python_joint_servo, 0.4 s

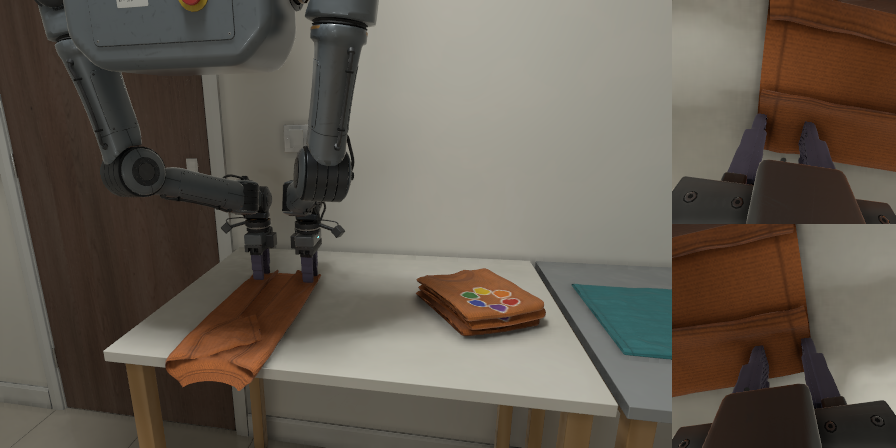R joints 0 -7 -25 73 26 -75 -91, 381 -72 17, 0 0 -100, 100 0 0, 36. L joints 0 -7 -25 74 25 -75 -89, 379 68 17, 0 0 -100, -100 0 0, 36. Torso joints 616. Base. Camera -704 -383 467, 94 20 -26, 21 -98 -2
right.servo_j([-0.005, -0.123, -0.430, 1.281, 0.463, -1.303, -1.588])
right.gripper.move(0.036)
left.servo_j([-0.009, -0.120, -0.435, 1.286, 0.434, -1.303, -1.555])
left.gripper.move(0.036)
torso.move(0.616)
base.move(0.000, 0.000, 0.000)

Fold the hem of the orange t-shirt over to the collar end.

right.servo_j([-0.020, -0.122, -0.426, 1.295, 0.459, -1.299, -1.590])
right.gripper.move(0.026)
left.servo_j([-0.019, -0.116, -0.439, 1.297, 0.436, -1.302, -1.554])
left.gripper.move(0.026)
